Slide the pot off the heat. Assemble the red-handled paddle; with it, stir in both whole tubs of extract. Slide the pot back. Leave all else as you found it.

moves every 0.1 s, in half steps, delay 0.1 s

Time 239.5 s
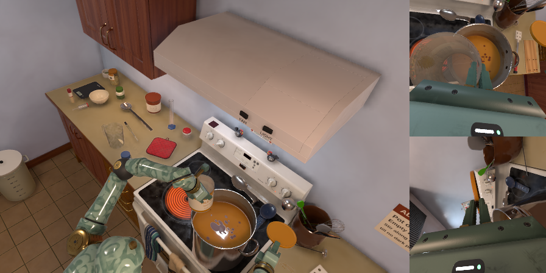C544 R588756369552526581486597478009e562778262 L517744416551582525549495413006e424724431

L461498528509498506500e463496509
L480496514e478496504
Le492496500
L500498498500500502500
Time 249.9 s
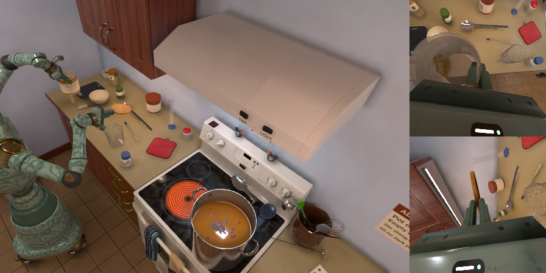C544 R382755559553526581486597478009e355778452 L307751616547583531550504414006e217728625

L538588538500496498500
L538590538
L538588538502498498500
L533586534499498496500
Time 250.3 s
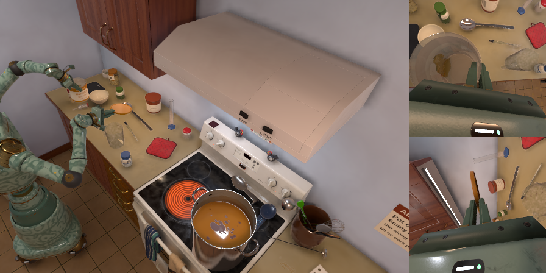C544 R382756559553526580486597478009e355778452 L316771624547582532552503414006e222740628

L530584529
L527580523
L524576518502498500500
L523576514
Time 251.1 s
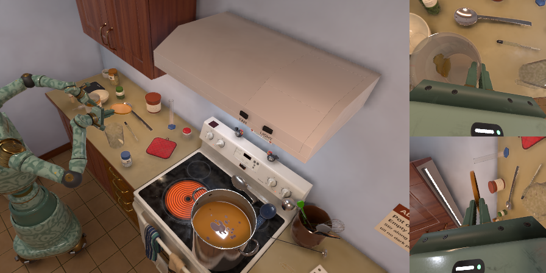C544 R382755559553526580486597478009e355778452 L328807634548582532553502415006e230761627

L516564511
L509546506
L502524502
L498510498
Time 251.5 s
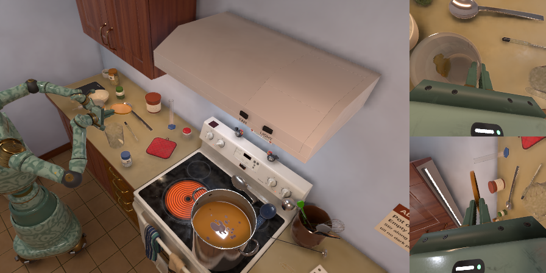C544 R382756559553526580486597478009e355778452 L331820636548582532553503415006e232768626

L500512500495500497522
hold
hold
hold
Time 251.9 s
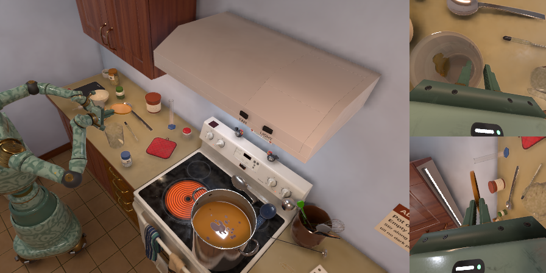C544 R382756559553526581486597478009e355778452 L331822636549582530553500415028e232769626

hold
hold
hold
hold
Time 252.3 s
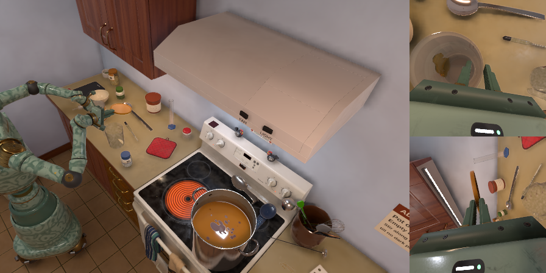C544 R382756559553526581486597478009e355778452 L331822636549582530553500415028e232769626

L500500500
hold
L500500500
hold
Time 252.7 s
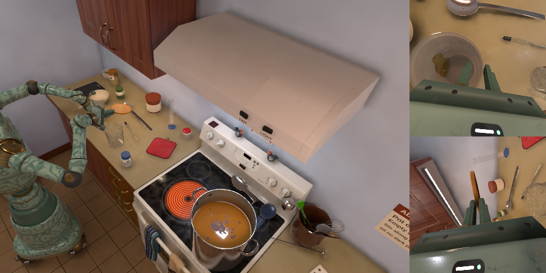C544 R382756559553526581486597478009e355778452 L331822636549582530553500415028e232770626

hold
R490506512500498500500 L495490497
R479514526502496500500 L488480492
R461526550504494497500 L479466488
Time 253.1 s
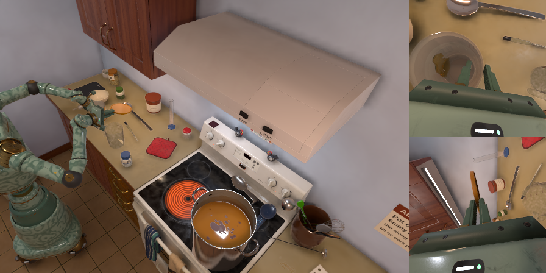C544 R380757561552526581486597478009e355779455 L331821635549582530553500415028e231768627

R444536572504490497500 L471454485
R437542583504488497500 L464448491
R433546588504488499500 L459446500500500500486
R433546588504488499500 L454448517
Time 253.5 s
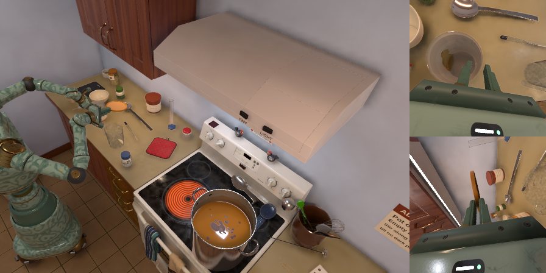C544 R368765577546523586489597480009e354789470 L324811633549581531553500415028e224762630

R433548588504488497500 L449448534500500500472
R431548588506488497500 L446450549500500498500
R431546585506488497500 L444454558
R429546579506490497500 L443452562502500498500
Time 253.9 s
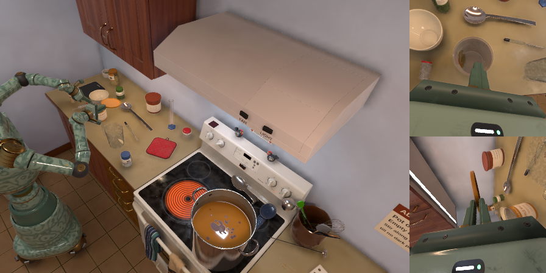C544 R353776597539519590492598483009e347799487 L312800642550581531553500415000e211757634

R430546570506492497500 L442454560
R428548561507496497500 L444456558
R427546553507498497500 L449458554500500500500
R423546547507498497500 L463468540
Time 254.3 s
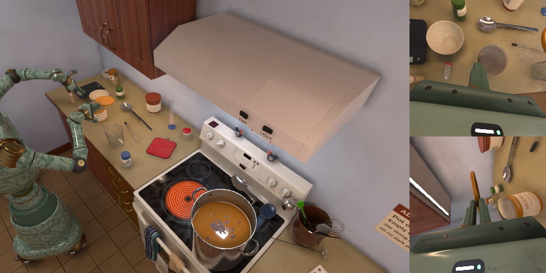C544 R337786612535514593495599487009e336808499 L300790655551580531553500415000e198754635

R423548545509500496500 L476480523
R427548544509500496500 L490490510502500500500
R431546542509500496500 L498496502
R444544537509500496500 L500500500
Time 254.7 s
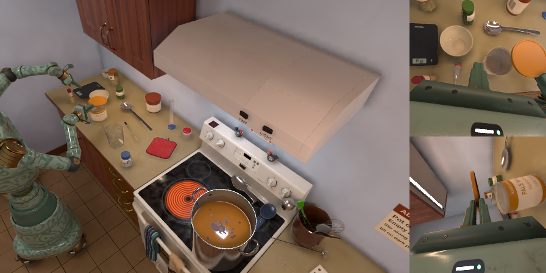C544 R319798624535506594498600495009e321817507 L295786660551580532552500415000e196754635

R461540532509500496500
R481536526511500496500
R497530517511500496500
R502522510507498497500
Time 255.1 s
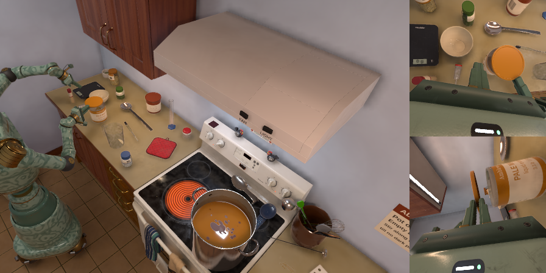C544 R314806630535498594501600502009e313820509 L295786660551580532552500415000e196754635

R503512506
R502504502502500500500
hold
hold
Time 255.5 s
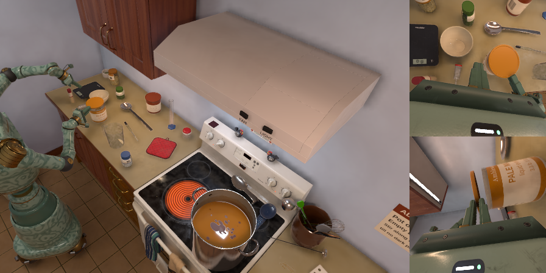C544 R314808631534495594502600505009e312821510 L295786660551580532552500415000e196754635

hold
hold
hold
hold
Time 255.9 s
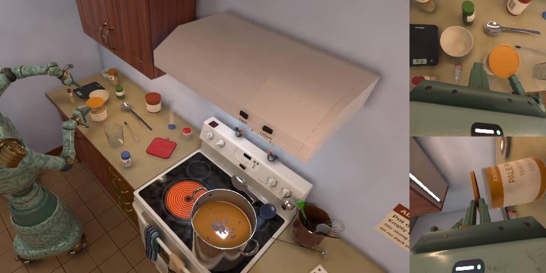C544 R314808631535495594502600505009e312821510 L295786660551580532552500415000e196754635

R500498498
hold
hold
R500502498 L504500497
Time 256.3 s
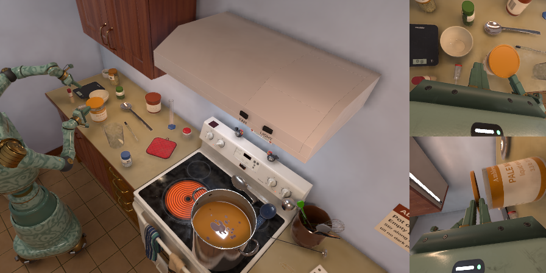C544 R314808631535495594502600505009e312821509 L295786660551580532552500415000e196754635

R500506498 L507502495498502500500
R501512496498500500500 L517508493498504502500
R501516496 L524512489498506502500
R502516500 L532516486499510504500
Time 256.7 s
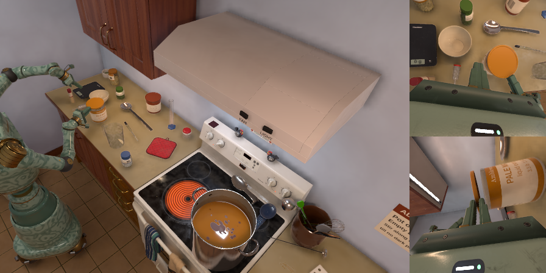C544 R314810630535496594502600504009e312821509 L298788659551581530551500414000e199754635

R503512504498500500500 L539520482499512504500
R503506507 L543522482499512504500
R504500511498500502500 L545522481499512504500
R503498507494500503500 L545522481497512505500
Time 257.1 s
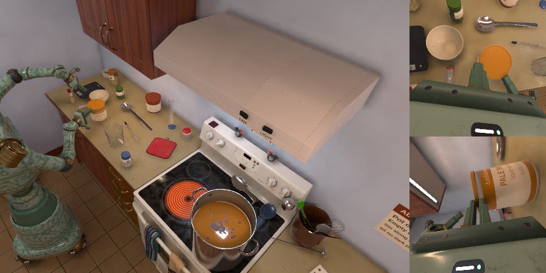C544 R315813632535497594501600503009e312821510 L307792655550583524543500410000e209755634

R500498502489500504500 L545522481497512505500
R500498500485500505500 L545522481499512504500
R500500500485500505500 L541520482499512504500
R498502498 L534516485499510504500
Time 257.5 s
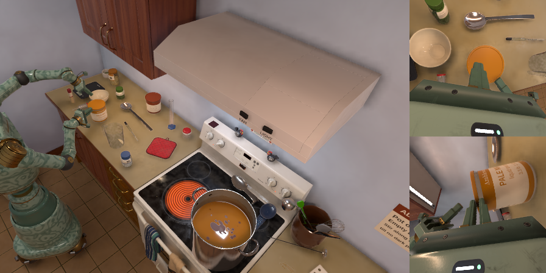C544 R315812633535508593498600493009e314818511 L319798651549586517533500406000e220757631

R498506498500500500500 L526512489498508502500
L517508493
R500504498502500500500 L511504494500502500500
hold
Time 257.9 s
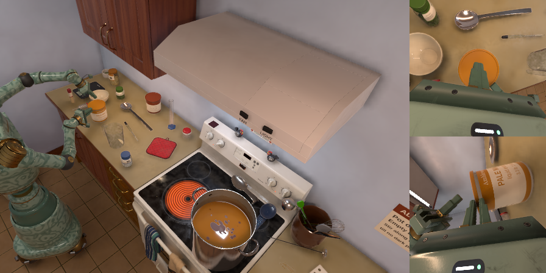C544 R315813632535506594498600494009e313819511 L323801649548586514529500404000e225758630

hold
hold
hold
hold
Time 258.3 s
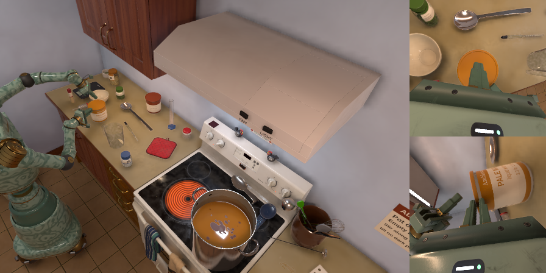C544 R315813632535506594498600494009e313819511 L323801649548586514529500404000e225758630

hold
hold
hold
L500506500
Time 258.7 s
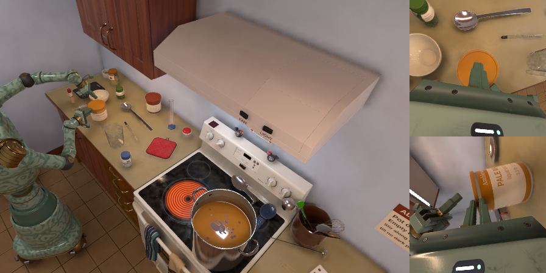C544 R315813632535506594498600494009e313819511 L323801649548586515529500404000e225758630

L500514500
L500524500
L500534498
L498538498
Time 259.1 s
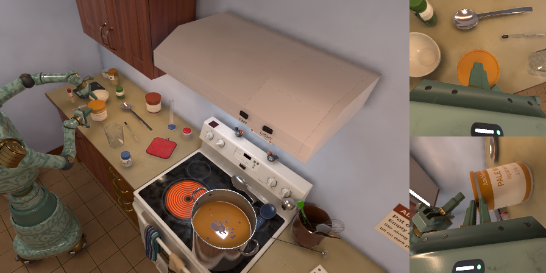C544 R315813632535506594498600494009e313819511 L323806649548586514529500404000e225761630

L498534500
L500528500
L500522500
L500524498
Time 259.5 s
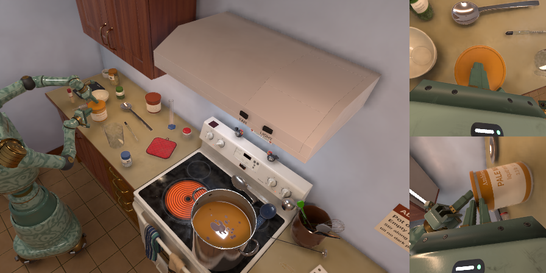C544 R315813632535506594498600494009e313819511 L323811649549586515529500404000e224764630

R498500500500500502523 L500532498
L498536498
L498538500
hold
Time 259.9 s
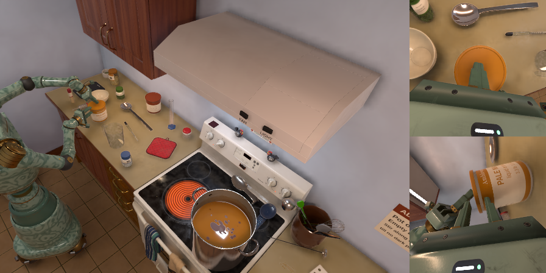C544 R315813632535506594498600495032e313819511 L323812649550585516529500404000e224765630

L500536498497500507500
hold
hold
hold
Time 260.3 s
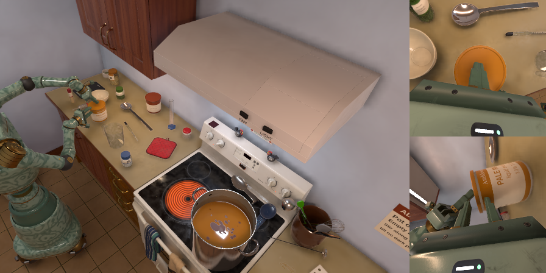C544 R315813632535506594498600494032e313819511 L323812649550585516529501404000e224765630

hold
R505502505
R505504507
hold
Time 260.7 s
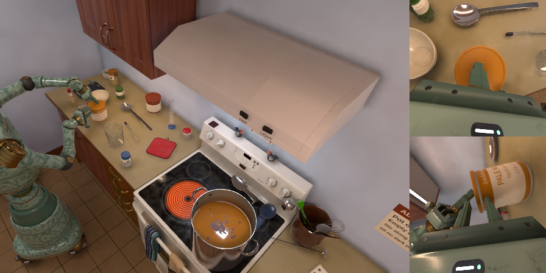C544 R315813632535506594497600495032e313819511 L323812649550585516529501404000e224765630

hold
R501500496 L500528498
R497498486 L500520498
R493494473498500500500e512506479 L500500498
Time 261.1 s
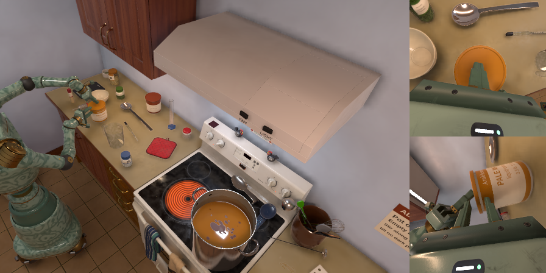C544 R315813631535506594498600494032e313820510 L323812649549585516529501404000e224764630

R489484461 L500478498
R489460451494500501500 L500452498
R493438442489500504500 L497440496
R497430440487500505500 L490440500502498498500
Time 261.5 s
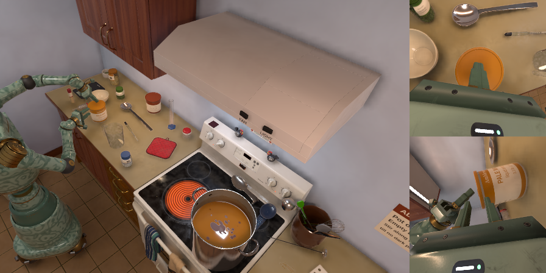C544 R313807622535510593496599491032e318821504 L323805649548587515529500404000e225759630

R503430442487500505500 L483440505501496496500
R519432441489502504500 L465436511502490491500
R539436438493504503500 L451432509504486487500
R565442435494508503500 L447430500506486487500
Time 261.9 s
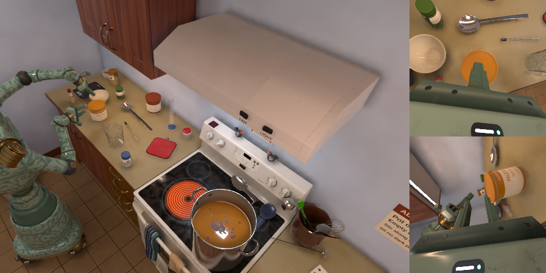C544 R316792609535520592493598481032e323819501 L317791651552584519534500406000e215754633

R585446433496510503500e552478464 L455430486504488489516
R593450431498510500500 L469428463503490493500
R595448431498510500500e529484472 L479426441502492498529e485452495
R593450431498508500500e549468450 L486424425500494500500
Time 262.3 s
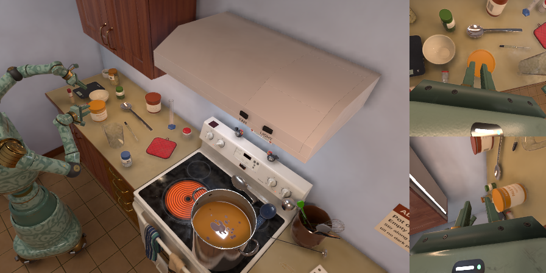C544 R334781594541523589491597479032e332815493 L309775645556579526543500410028e206746633

R591452432500508500500e563450437 L489424419498494502500
R595448431500510502500 L492422414498494502500
R591452432498510502500 L492426414498496502500
R591450434498510500500 L491428420498496502500
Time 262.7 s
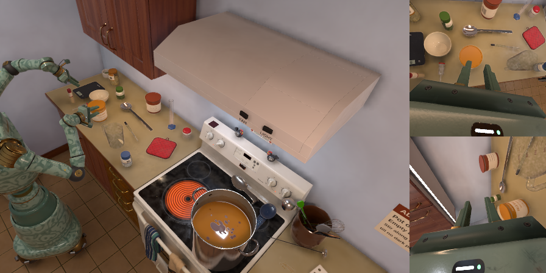C544 R355770579546524586488597479032e345805479 L306758627554579529547500412029e209734629

R589450434498508500500 L490434429498496502500
R587452434498508500500 L493452444
R580458438498508500500e518464454 L498470466
R559466456500506500500 L499486486500498500500
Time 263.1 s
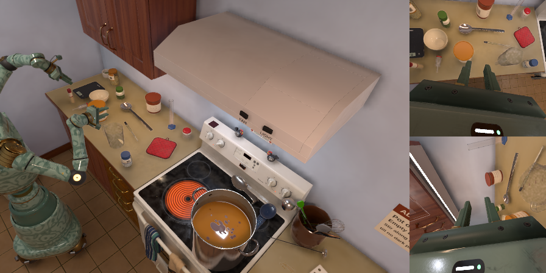C544 R375759564551525582487597478032e351795467 L305746614553580530549500413029e212725625

R536480475500504500500
R516490489 L498500500
R503496495500502500500
hold
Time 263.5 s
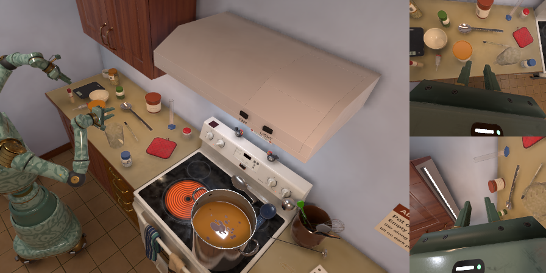C544 R382755560553526581486597479032e352793464 L304745613552580530550500413029e213724624

hold
R500500500
hold
Re506484487
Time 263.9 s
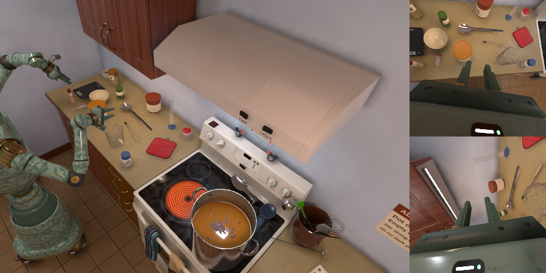C544 R382756559553526581486597479032e352793464 L305745613552580530550500413029e213724624

R498498500e513456461
Re516434444
Re512430447
Re508432456
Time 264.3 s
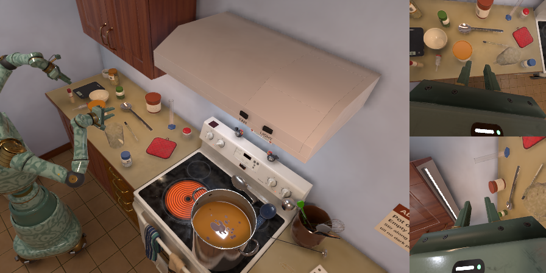C544 R382755560554526580486597479032e355780455 L305745613552580530550500413029e213725624

Re503438465
Re502442467
Re501446471
Re498450480
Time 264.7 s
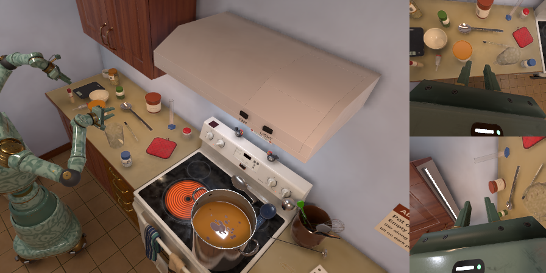C544 R382756560553526581486597479032e355768448 L304745613552580530550500413029e213725624

R500498498e497454482
Re496454489
Re496460489
Re496462489
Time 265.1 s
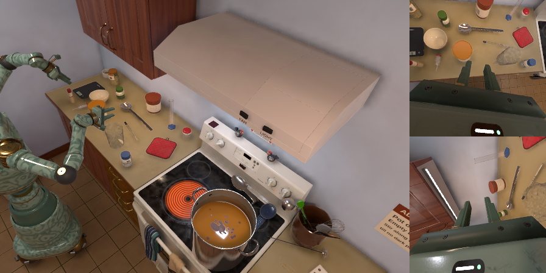C544 R382755559553526581486597479032e355758445 L304745613552580530550500413029e213724624

Re496462491
Re495460493 Le502500500
Re493462495
R498500500e493464495
